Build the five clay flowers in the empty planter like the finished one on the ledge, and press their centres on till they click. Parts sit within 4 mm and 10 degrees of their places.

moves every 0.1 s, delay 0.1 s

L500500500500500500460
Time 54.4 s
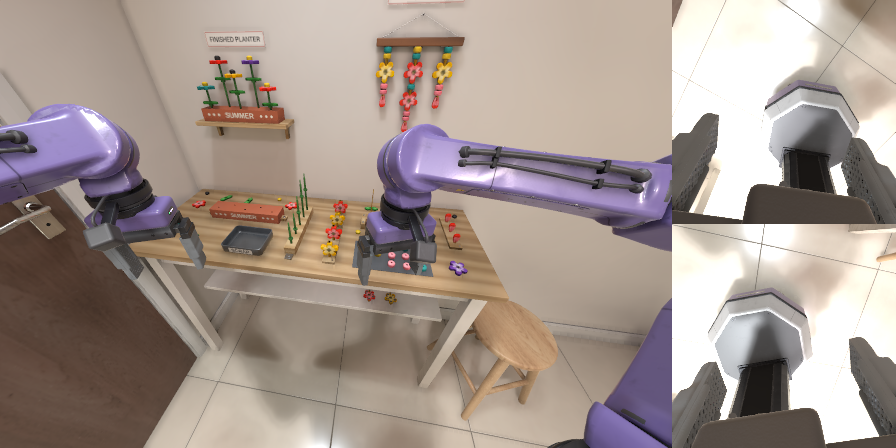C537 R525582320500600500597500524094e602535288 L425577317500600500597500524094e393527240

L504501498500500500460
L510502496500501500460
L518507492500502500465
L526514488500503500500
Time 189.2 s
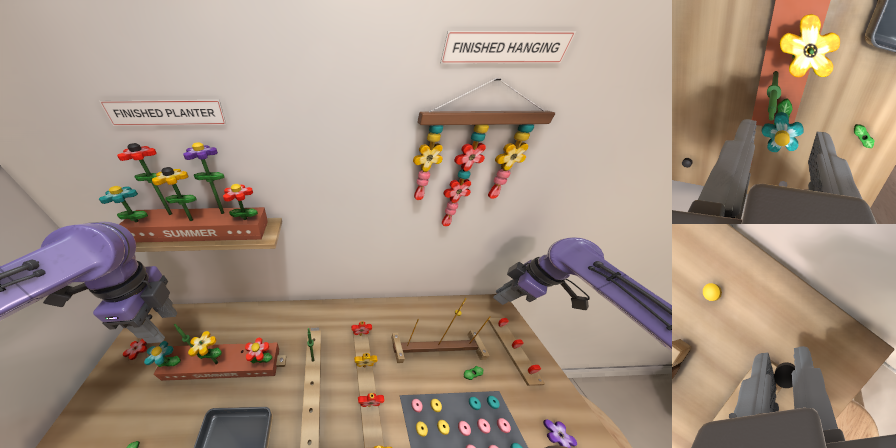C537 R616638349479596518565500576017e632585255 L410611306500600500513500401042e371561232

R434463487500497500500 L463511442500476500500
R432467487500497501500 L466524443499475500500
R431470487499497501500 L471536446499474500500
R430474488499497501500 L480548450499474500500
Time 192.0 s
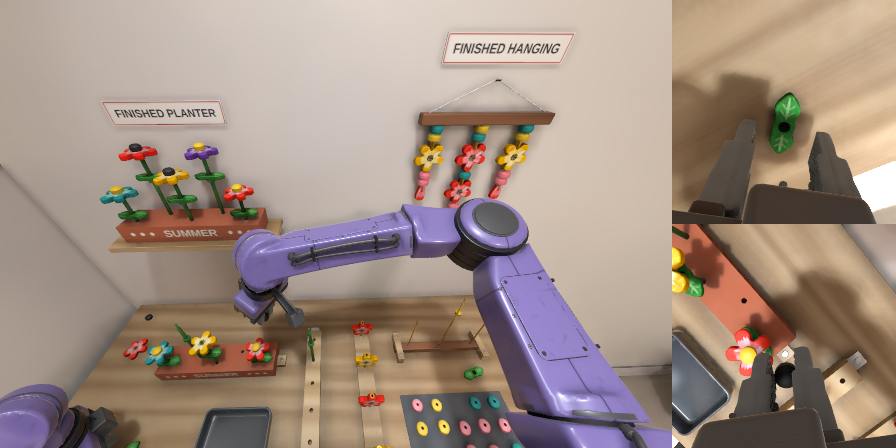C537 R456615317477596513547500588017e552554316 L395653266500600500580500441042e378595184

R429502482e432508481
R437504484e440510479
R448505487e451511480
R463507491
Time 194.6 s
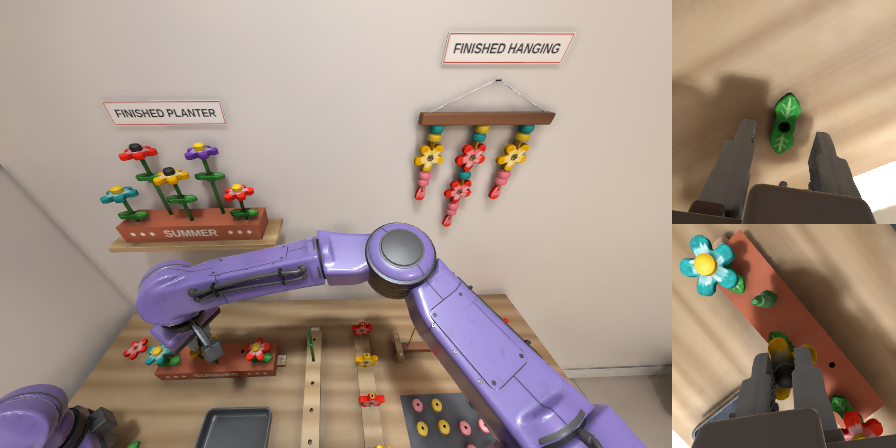C537 R426623307476596513546500589017e522560307 L395653266500600500580500441042e379596184

hold
hold
hold
R500499500500500499500
R500494500498500495500
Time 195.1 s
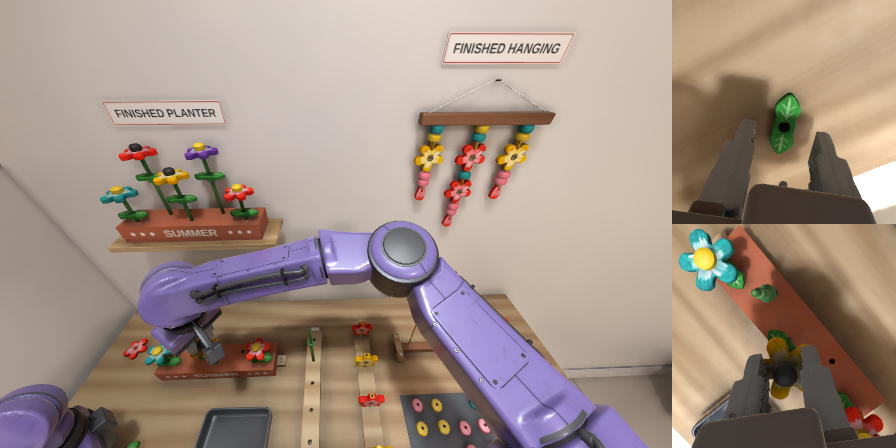C537 R427623307476596513546500589027e523559307 L395653266500600500580500441042e379596184

R500490500495500490500e485504491
R500490501493500487500e478505487
R500494500492500486500
R500498500494499489500
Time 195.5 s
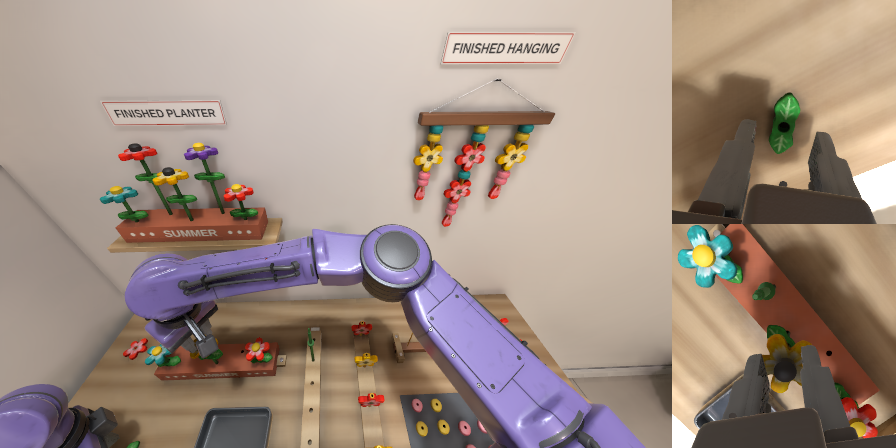C537 R427620307484598509546500589027e519560305 L395653266500600500580500441042e378596184

hold
hold
R501499500500500500473
hold
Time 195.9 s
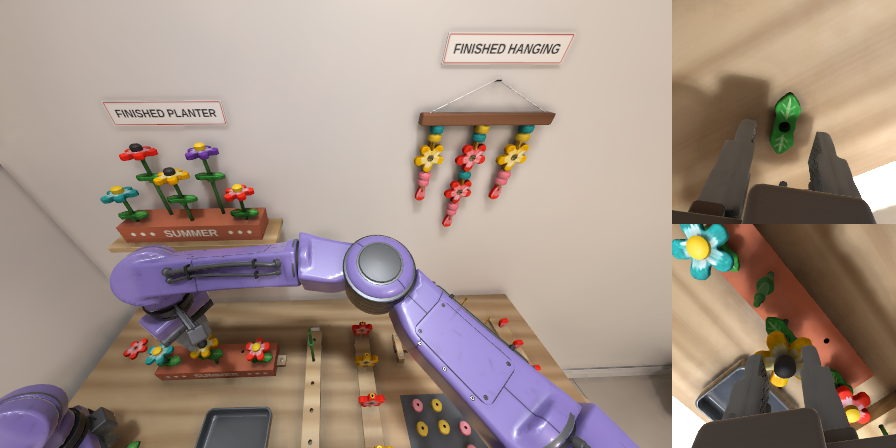C537 R427620307493600504545500589027e514561302 L395653266500600500580500441042e379595184

hold
R500500500
R500501500
R500504500
R500507500
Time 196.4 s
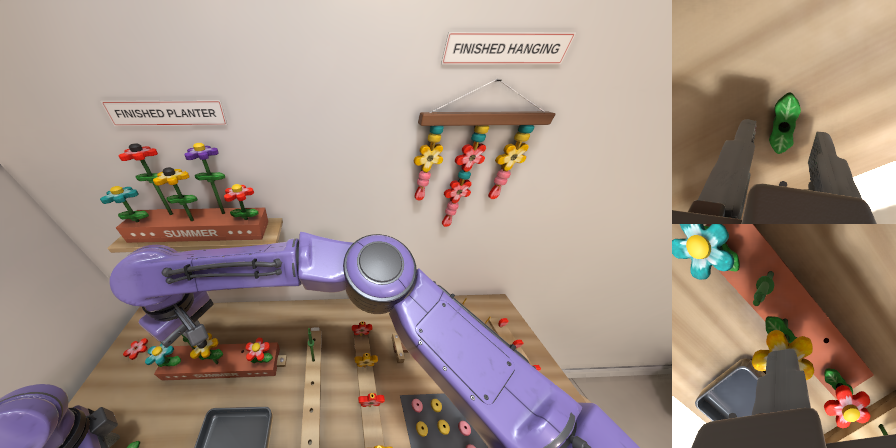C537 R427620307493600504545500589000e515561302 L395653266500600500580500441042e379596184

R500510499
R500511499
R501510500
R500511501
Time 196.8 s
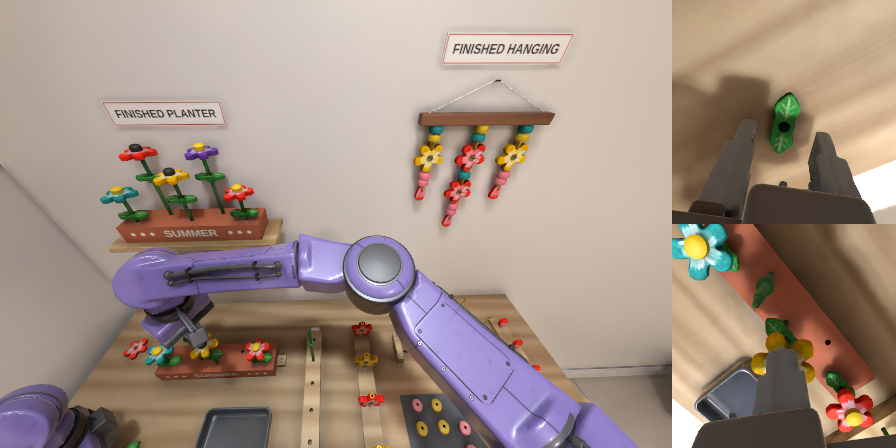C537 R426621307492600504545500589000e514562302 L394653267500600500580500441042e378596184

hold
hold
R500510501
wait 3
R498506504
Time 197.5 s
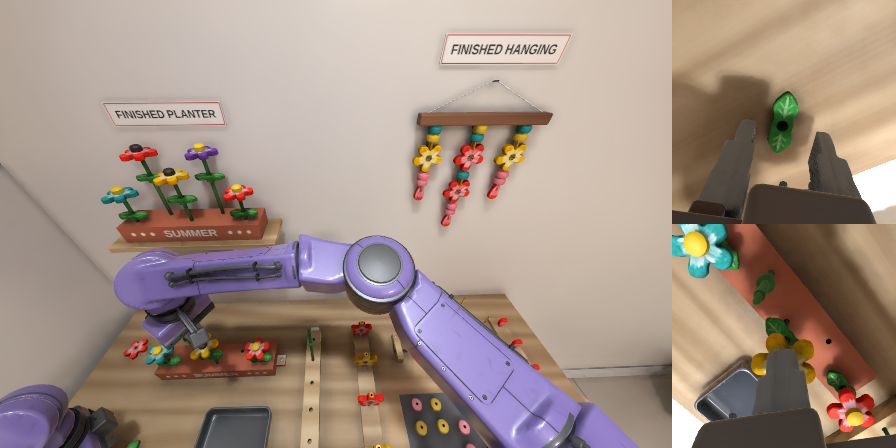C537 R426622307492600504545500589000e514562303 L394653267500600500580500441042e378596185

R496504505
R495503506
R496502504
hold
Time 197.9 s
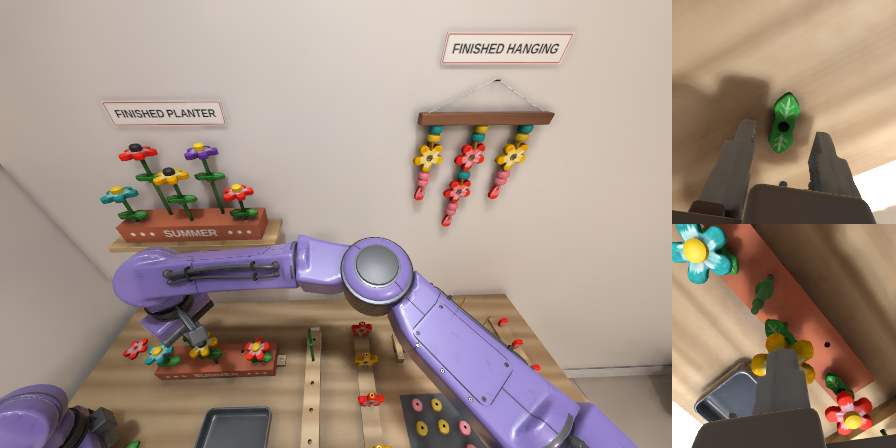C537 R426621308493600504545500589000e514562302 L394653266500600500580500441042e378596184

R499500501
R500498501
R501496501
R506491501
R513486500e512492508
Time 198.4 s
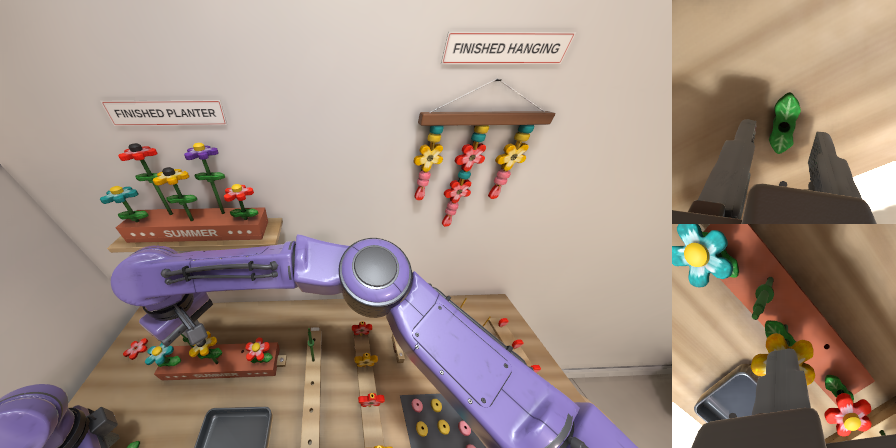C537 R426621308493600504545500589000e513562301 L395653266500600500580500441042e379595184

R528485499499500499500e525487515
R542486499499500498530e539485521
R557486500e552481525
R568484501499500497500e561480524
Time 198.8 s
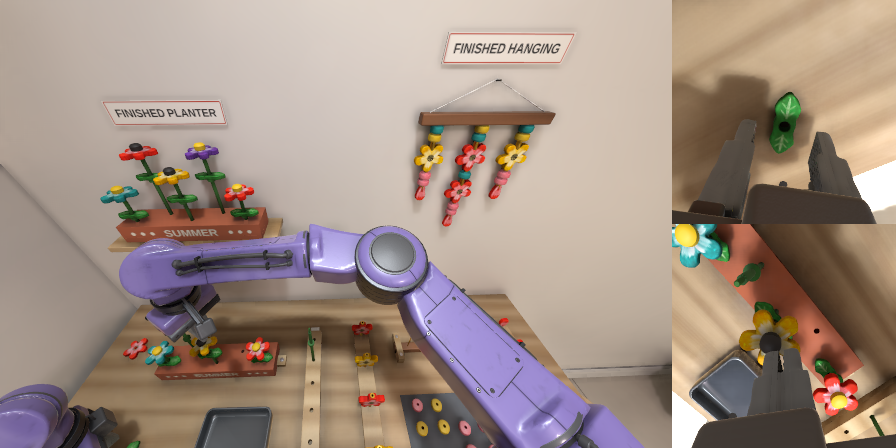C537 R432617308493600504545500589018e520558305 L395653266500600500580500441042e379596184

R574483501498500497500e567479520
R576482501498500497500e569481515
R577483502498500497500e570484510
R576486502498500496500e570488505
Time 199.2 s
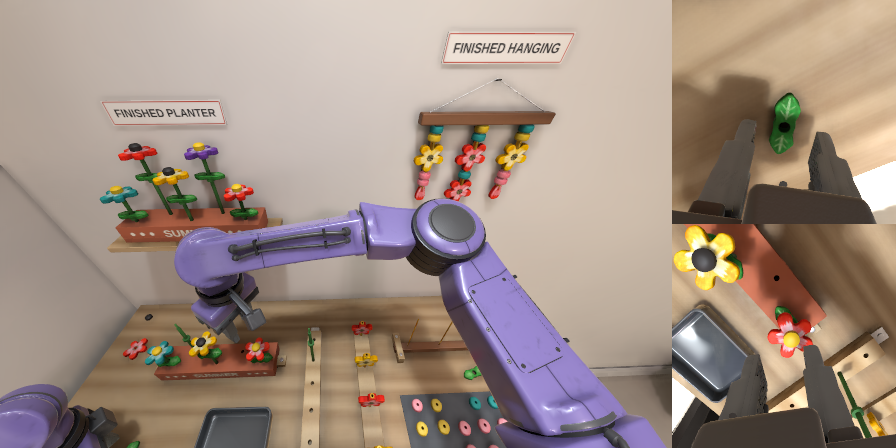C537 R454612308495600503545500589030e540551312 L395653266500600500580500441042e379596184

R572491502e565494502
R564498501498500497500
R549505500498500497500
R533511500
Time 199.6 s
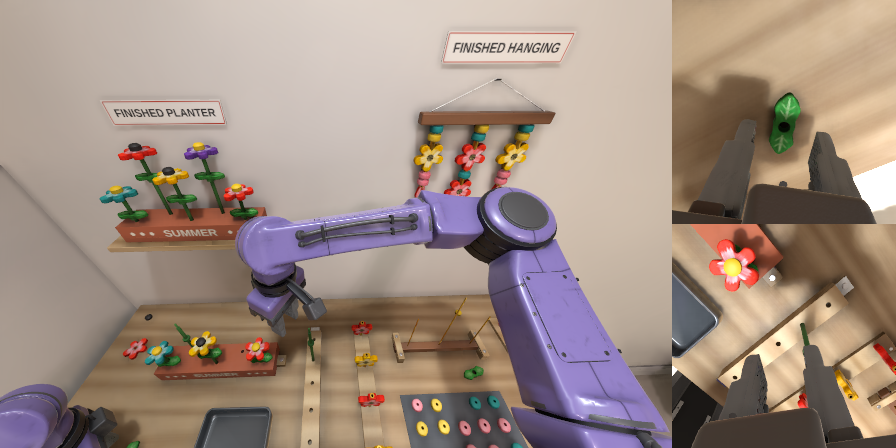C537 R477608310498600501545500589030e562549314 L394653266500600500580500441042e378596184

R518510500
hold
hold
hold
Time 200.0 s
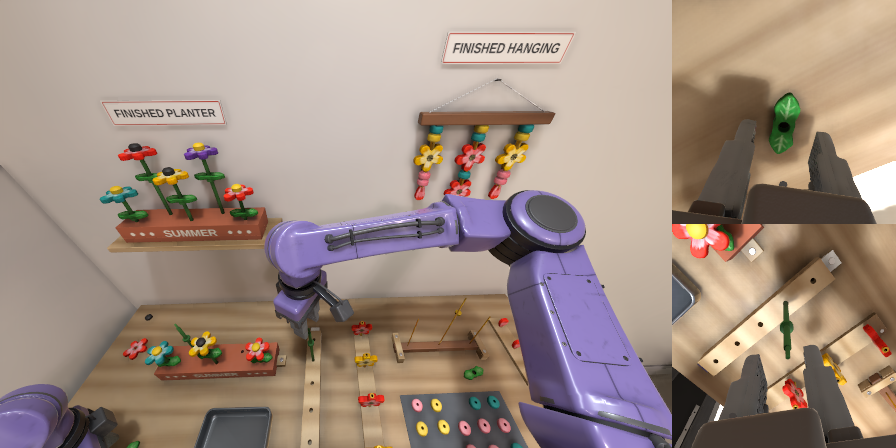C537 R485611310499600500545500589030e569550314 L395653266500600500580500441042e379596184

hold
R501511500
R501523501e499513505
R501534501e498518507
R501538502e498522508
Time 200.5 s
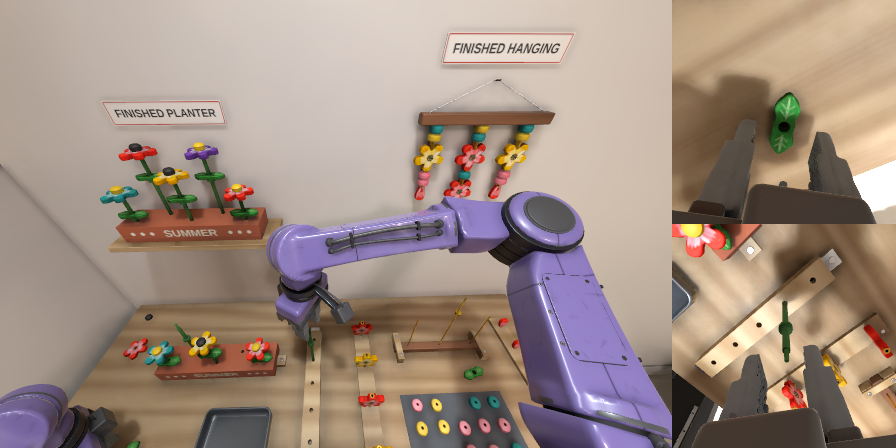C537 R486614310500600500545500589030e569551315 L395653266500600500580500441042e379596184

R501532501e498518506
R501523500e499513504
Re499507502
hold
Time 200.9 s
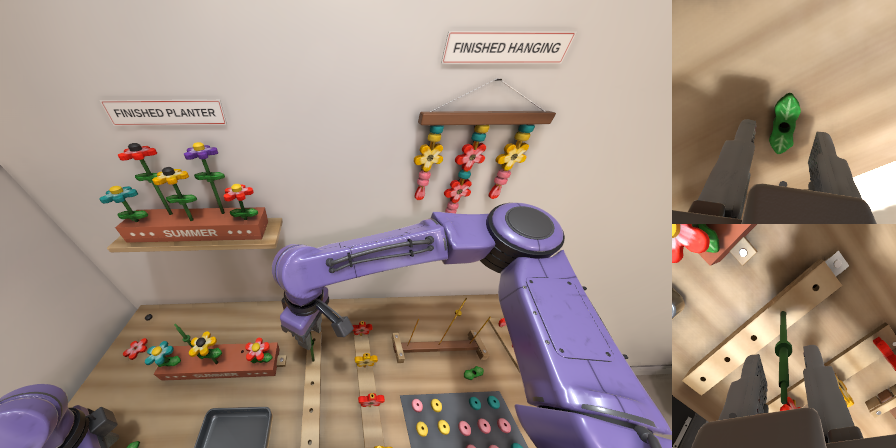C537 R486624310500600500545500589030e569557317 L395653266500600500580500441042e379595184

hold
R500500500500501500470
hold
hold
